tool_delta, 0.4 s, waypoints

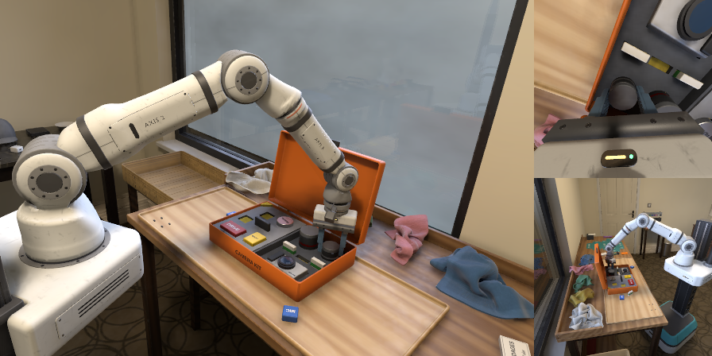R 208 586 892, 0 100 0, -96 0 27, 47. Camera 645, 2 39 92, 100 -5 0

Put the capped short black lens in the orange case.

R501501503500500500490
